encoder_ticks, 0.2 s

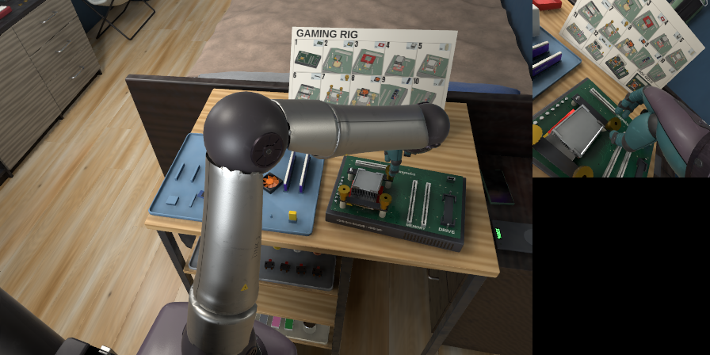R joints 13 24 -25 92 51 48 -74, 553 -205 124, 0 0 -100, 98 18 0, 30, tips 15 24 125, 23 69 126, 6 69 125, -10 41 65, -22 40 59. Torso joints 560. Base. Camera -109 -193 774, 62 28 -73, 33 -94 -8
2193,2325,1759,3097,2623,2594,1211,30,15,24,125,23,69,126,6,69,125,-10,41,65,-22,40,59,560,0,0,2048

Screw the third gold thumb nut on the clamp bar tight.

2295,2403,1831,2975,2622,2808,974,30,15,24,125,23,70,126,6,69,125,-10,41,66,-21,40,59,560,0,0,2048
